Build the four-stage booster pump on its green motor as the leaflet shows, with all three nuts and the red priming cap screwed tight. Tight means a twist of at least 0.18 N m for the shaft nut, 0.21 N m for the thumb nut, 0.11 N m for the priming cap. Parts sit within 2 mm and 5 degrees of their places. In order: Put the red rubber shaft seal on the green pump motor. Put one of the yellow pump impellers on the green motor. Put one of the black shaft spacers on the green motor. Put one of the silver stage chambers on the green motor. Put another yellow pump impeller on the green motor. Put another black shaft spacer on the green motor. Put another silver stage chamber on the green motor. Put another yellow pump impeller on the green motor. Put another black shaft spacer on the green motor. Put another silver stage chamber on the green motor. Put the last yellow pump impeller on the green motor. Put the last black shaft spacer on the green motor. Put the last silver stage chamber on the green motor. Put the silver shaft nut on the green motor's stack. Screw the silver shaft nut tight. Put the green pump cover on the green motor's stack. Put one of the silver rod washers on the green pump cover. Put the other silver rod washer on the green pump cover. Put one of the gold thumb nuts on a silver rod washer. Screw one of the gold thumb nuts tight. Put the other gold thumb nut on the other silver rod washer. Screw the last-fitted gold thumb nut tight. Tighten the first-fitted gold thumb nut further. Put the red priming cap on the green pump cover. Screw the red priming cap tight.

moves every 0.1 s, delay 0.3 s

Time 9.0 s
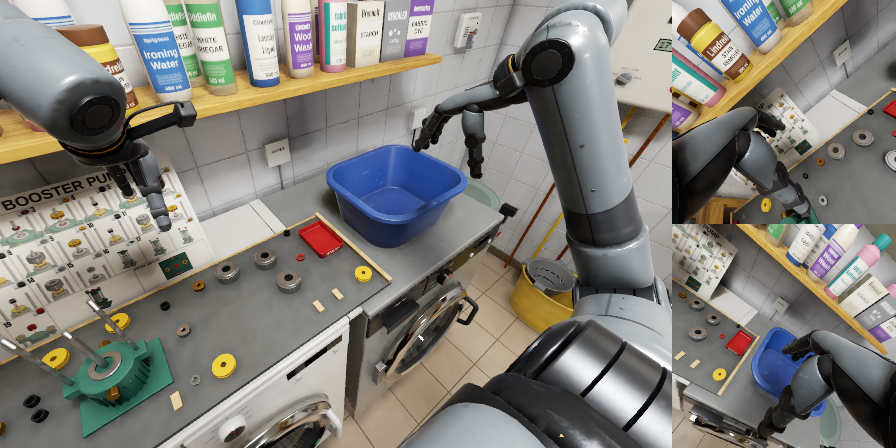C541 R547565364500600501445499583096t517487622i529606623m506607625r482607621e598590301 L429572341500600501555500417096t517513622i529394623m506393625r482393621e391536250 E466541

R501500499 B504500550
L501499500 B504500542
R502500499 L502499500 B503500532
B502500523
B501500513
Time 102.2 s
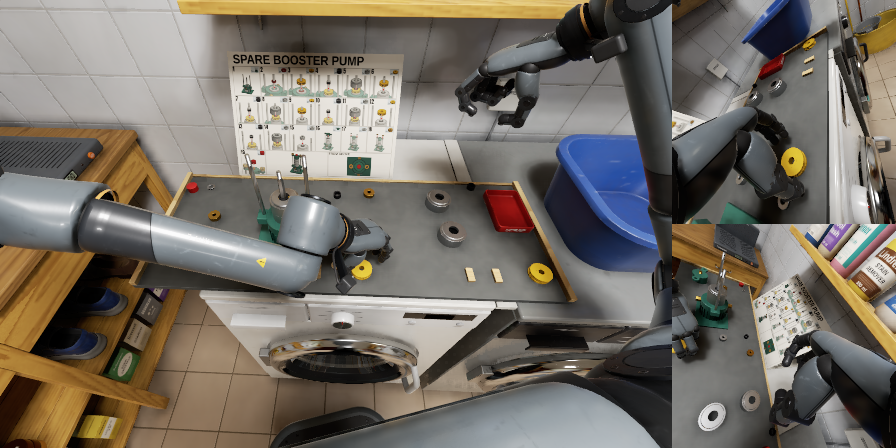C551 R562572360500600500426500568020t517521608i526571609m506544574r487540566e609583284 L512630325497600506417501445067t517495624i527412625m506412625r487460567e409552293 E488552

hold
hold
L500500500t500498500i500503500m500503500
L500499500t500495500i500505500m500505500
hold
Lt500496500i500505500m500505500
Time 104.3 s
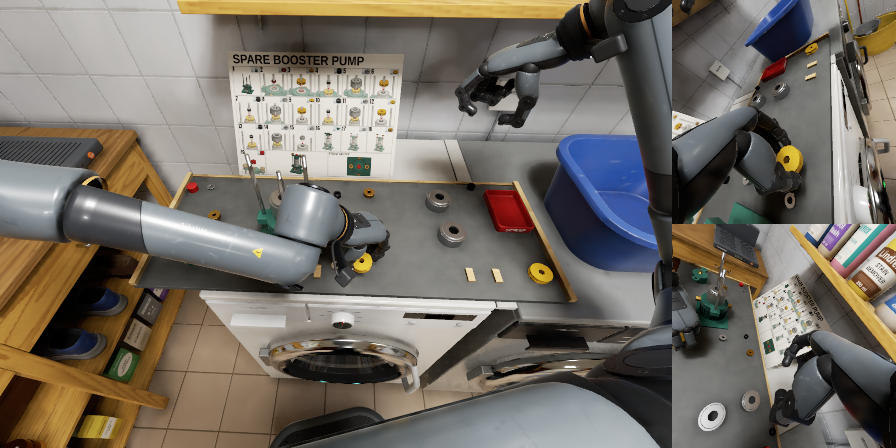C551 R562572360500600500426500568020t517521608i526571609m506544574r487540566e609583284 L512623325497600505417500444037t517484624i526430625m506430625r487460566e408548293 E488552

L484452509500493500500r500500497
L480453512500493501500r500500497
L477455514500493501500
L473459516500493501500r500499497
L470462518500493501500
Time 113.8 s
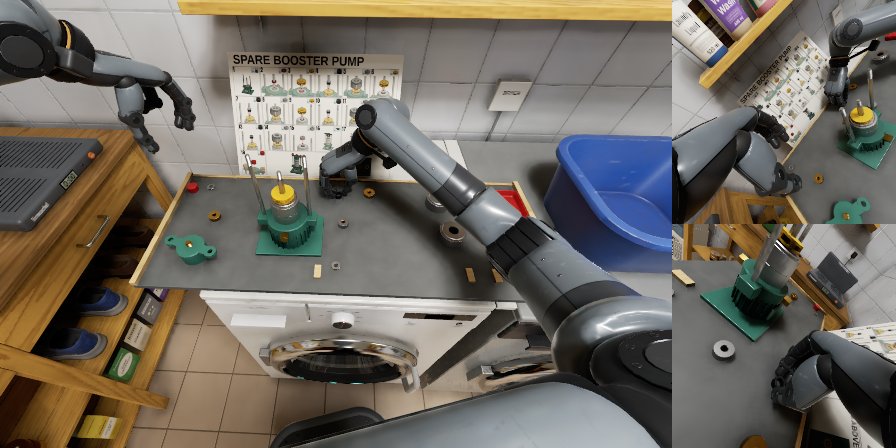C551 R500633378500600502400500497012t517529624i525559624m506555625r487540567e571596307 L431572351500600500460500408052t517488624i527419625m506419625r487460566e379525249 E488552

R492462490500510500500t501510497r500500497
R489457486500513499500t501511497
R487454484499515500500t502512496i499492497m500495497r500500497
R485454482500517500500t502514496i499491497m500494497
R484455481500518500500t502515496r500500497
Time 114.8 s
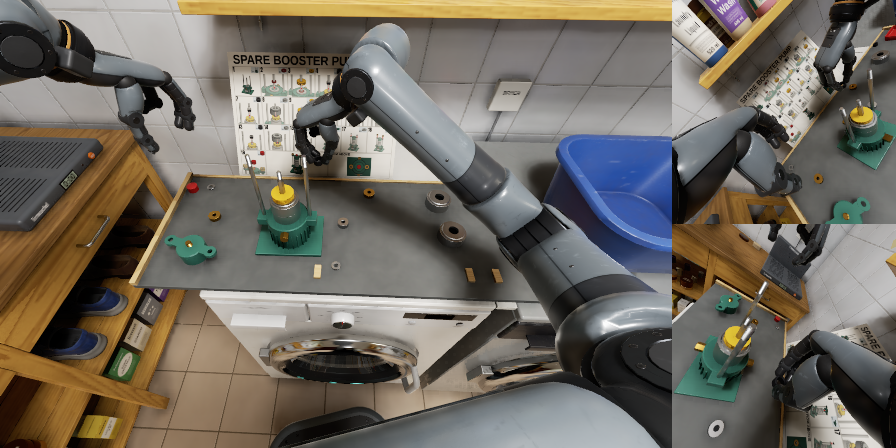C551 R489594365501600502408500540009t517531623i525559625m506554624r487541558e573591309 L431572351500600500460500408052t517488624i527419625m506419625r487460566e379525249 E488552

R476468471500515500500
R479490475500513500500
R483512481500511500500
R491522489500507500500
R498520496500504500500
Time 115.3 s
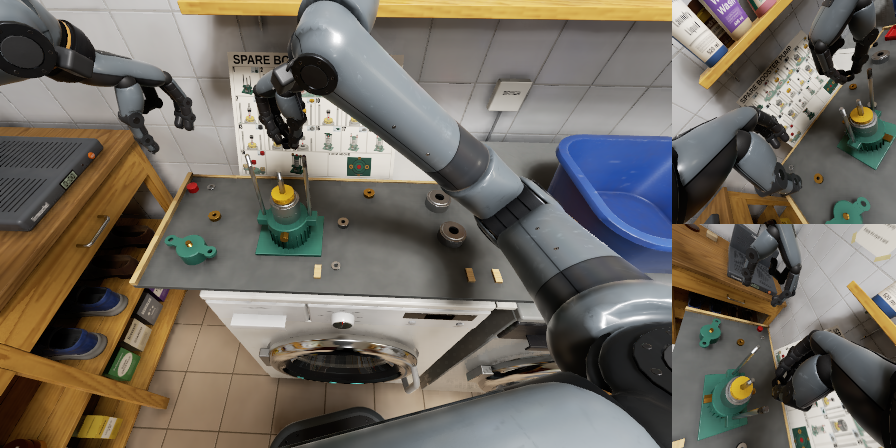C551 R477575351501600502425499566009t517531624i525559625m506554624r486542557e564584316 L431572351500600500460500408052t517488624i527419625m506419625r487460566e379525249 E488552

R500512500t501512496m500496498r500501500
R500504500t501510497i499492497m500497498
hold
hold
R501503501497500503500i499493498m500497499
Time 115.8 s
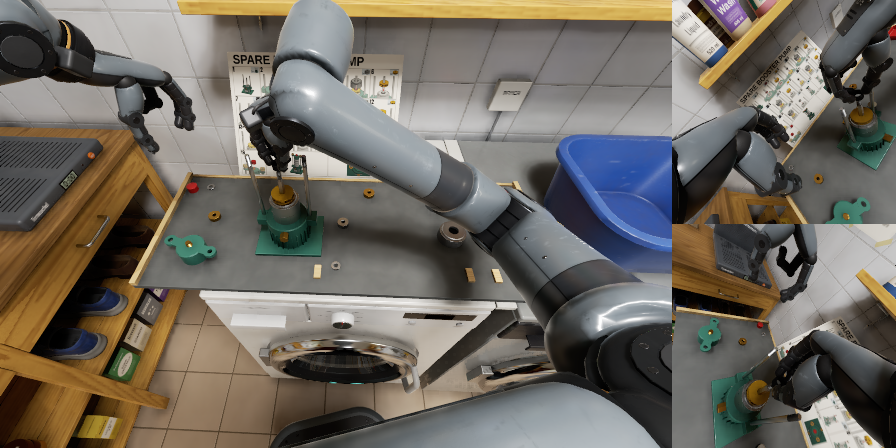C551 R474583347501600502432500573009t516531623i525559625m506555624r486543556e562588314 L431572351500600500460500408052t517488624i527419625m506419625r487460566e379525249 E488552

R501506502495500505500
R501507502496499504500
R500508501
R499512500501500500500
R499517499502501498500
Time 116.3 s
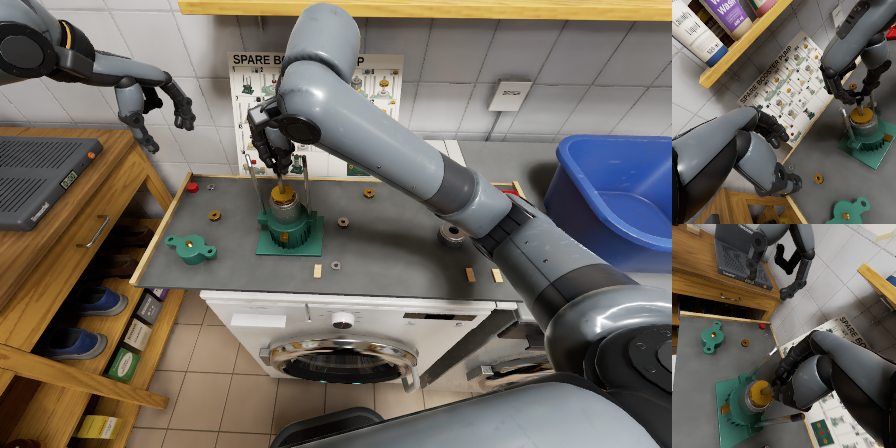C551 R474585347497600497432500573010t516531623i525559625m506555624r486543557e563590313 L431572351500600500460500408052t517488624i527419625m506419625r487460566e379525249 E488552

R500520499502501497500
R500519499503500496500
R500515499503500497500
R500511499
R500507500
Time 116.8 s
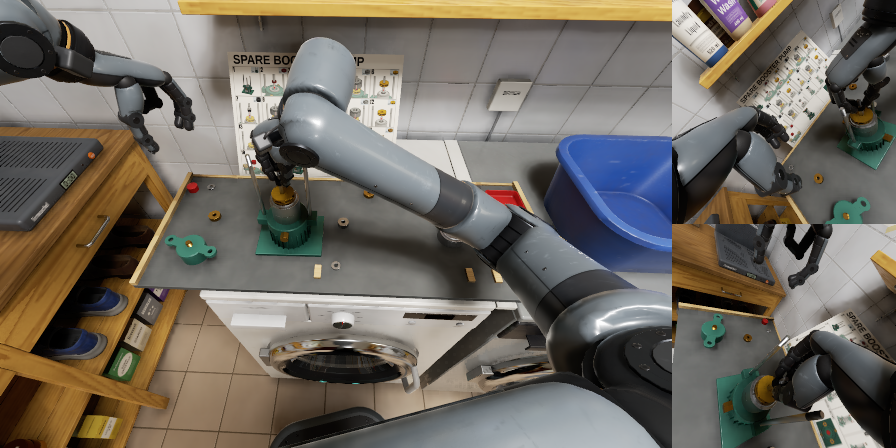C551 R474594347499600499432500573010t516531623i525559625m506555624r486543557e565593311 L431572351500600500460500408052t517488624i527419625m506419625r487460566e379525249 E488552

R500505500
hold
hold
hold
Rt501505499i500496499m500498499 L493493503
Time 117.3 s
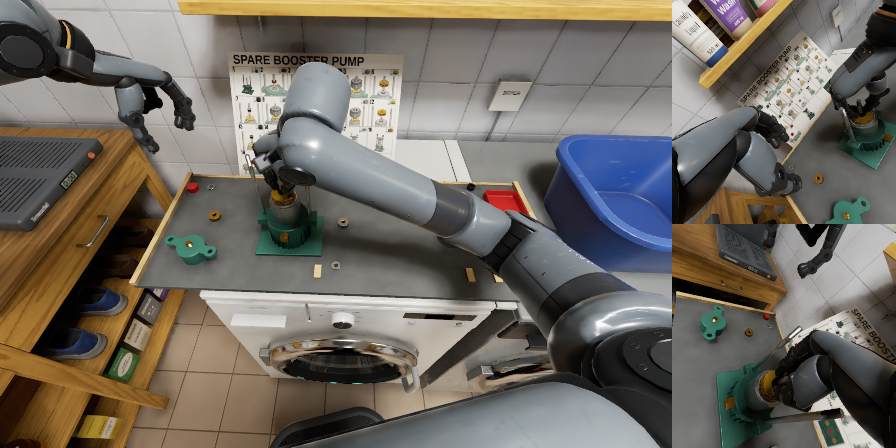C551 R474598347501600501432500573010t516531623i525559625m506555624r486543557e566594309 L431572351500600500460500408052t517488624i527419625m506419625r487460566e379525249 E488552

Rt500501500i500499500m500499500 L485488507
Rt500499500i500501500m500501500 L477491511e502497501
R500498500t500498500i500502500m500502500 L472498514
R500488500t500498500i500502500m500503500 L474505513
R499475500t500497500i500503500m500503500 L480512510
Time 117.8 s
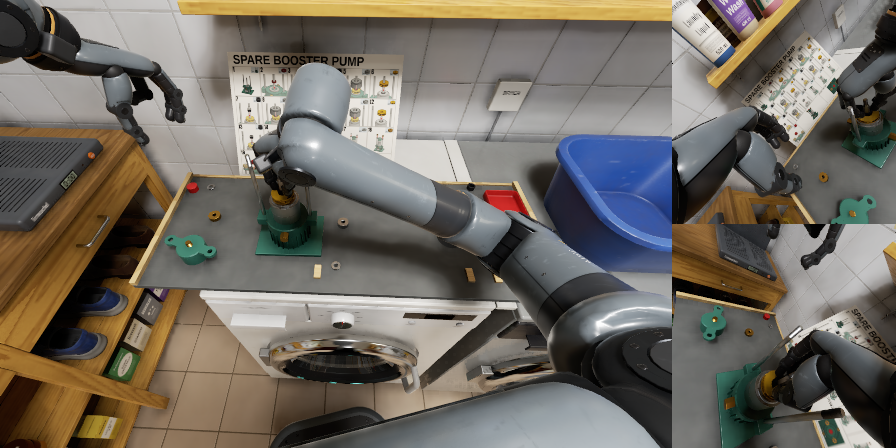C551 R474598347501600501432500573011t516530624i525560625m506555625r486543557e566595309 L426569353500600500460500408052t517488624i527419625m506419625r487460566e379524249 E488552

R499464500499500499500t500493500i501508500m500512500r500498504 L489509505
R502458501t500488500i501513500m500517500r500497506
R512459507500501499500t501484500i502516500m500520500r500498507
R522465514t501482500i502517500m500519500r500499506e509477509
R533478521500501499500t500483500i502517499m500517500r500500504e525479504
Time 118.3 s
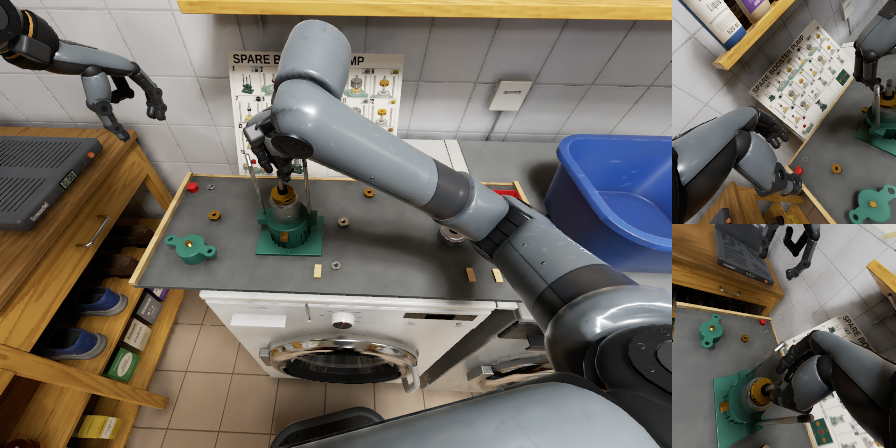C551 R474586347502600501432501573024t516524624i525566625m506564625r487542559e563590312 L416571358501600499460500408052t517488624i527419625m506419625r487460566e380525251 E488552

R540491525500502499500t500490500e530489497
R543501525501502499500t500496500m500506500r500500501
R543507524501502499500r500500501 L500500500
R543511521501502499500
R544514518501502499500
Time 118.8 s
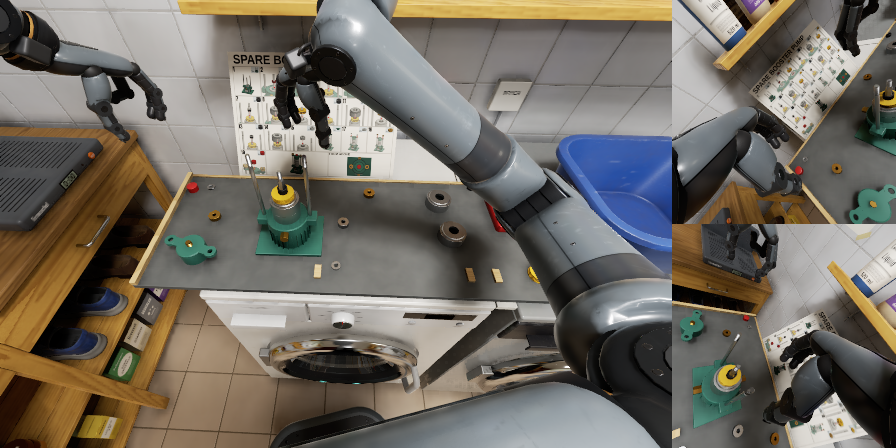C551 R489574357503600501434501575071t517502624i528590625m506590625r487540566e570581316 L416571358500600500460500408052t517488624i527419625m506419625r487460566e379525251 E488552

R544517514501503499500
R544520510501503498500
R544522505502503498500
R543523500502503498500
R542524494501503498500
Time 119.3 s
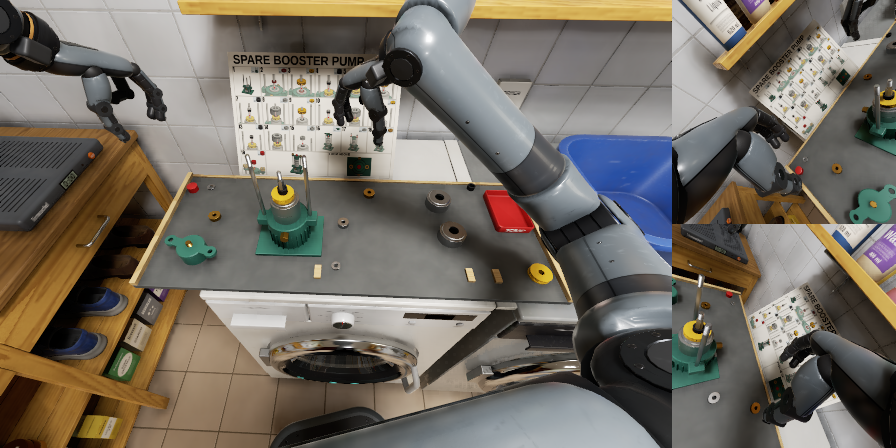C551 R513581367505600503437501578072t517502624i528591624m506591625r487540567e585584307 L416572358500600500460500408052t517488624i527419625m506419625r487460566e379525251 E488552

R541526489501502498500
R539527485501502499500e519519461
R538527482501503499500e516520458
R536528480501503498500e516515456
R534528478501503498500
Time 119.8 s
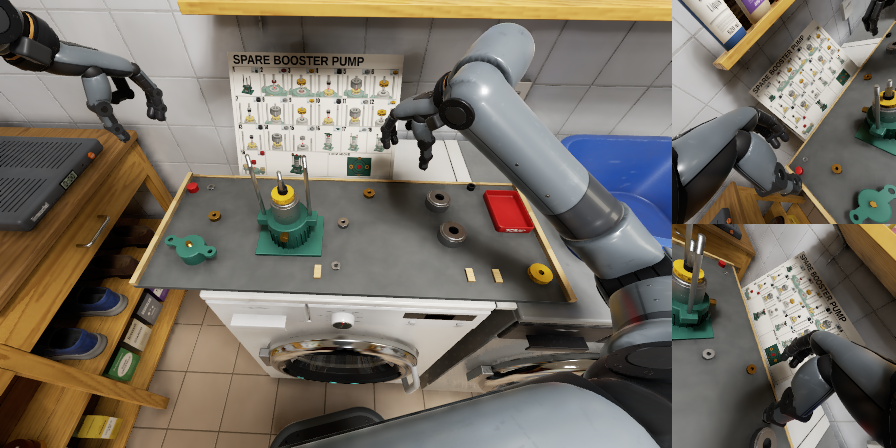C551 R536594365508600506441500581072t517502624i528591624m506591625r487540567e601590290 L416572358500600500460500408052t517488624i527419625m506419625r487460566e379525251 E488552

R532529476
R530530476500502498500
R527530478500502498500
R522528481500502499500
R515525487500501499500
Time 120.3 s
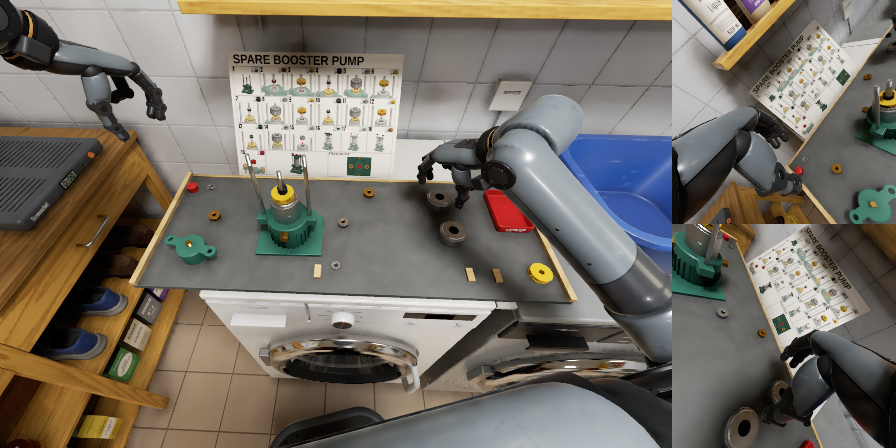C551 R554610353510599507444500583072t517502624i528591624m506591625r487540567e609599265 L416571358500600500460500408052t517488624i527419625m506419625r487460566e379525251 E488552

R509520492500501499500
R504512496
hold
hold
hold
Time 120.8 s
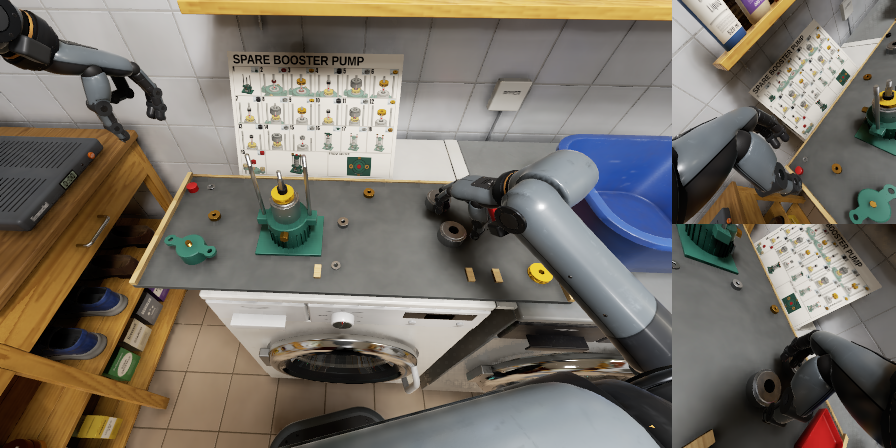C551 R563623345512599508446500584072t517502624i528591624m506591625r487540567e609602246 L416571358500600500460500408052t517488624i527419625m506419625r487460566e379525251 E488552

R500507500
R500513501501499500500
R500515500
R500514500500500500500
R500511500
R500508500
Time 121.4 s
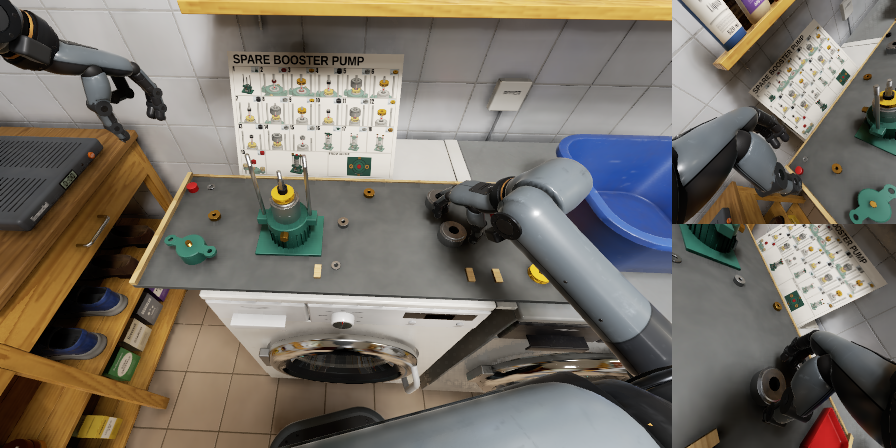C551 R563626346512599508446500584072t517502624i528591624m506591625r487540567e609602244 L416571358500600500460500408052t517488624i527419625m506419625r487460566e379525251 E488552

hold
hold
R500500500
hold
Rt500501500i500496501m500497500
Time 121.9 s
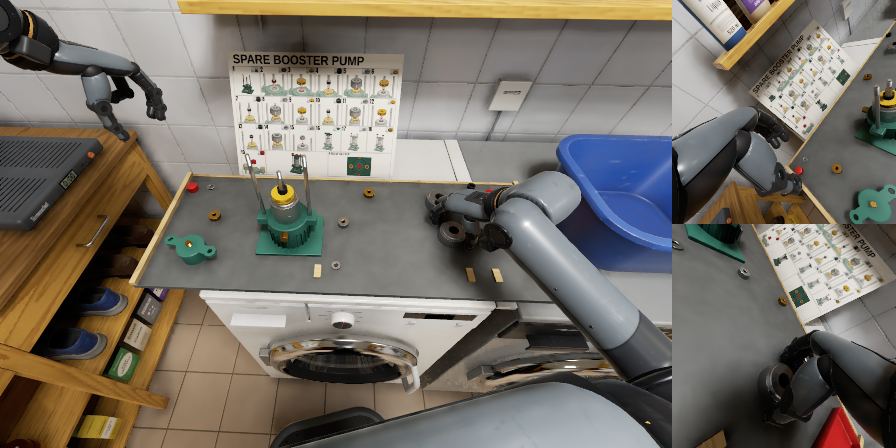C551 R563631346512599508446500584072t517502624i528591624m506591625r487540567e608603243 L416571358500600500460500408052t517488624i527419625m506419625r487460566e379525251 E488552

Rt500503500i499494501m500495500
Ri499494500
Rt500503500m500495500
Rt500503500i500497500m500495500
Rt500503500i500495500m500495500
Rt500503500m500495500
Rt500503500i500496500m500495500
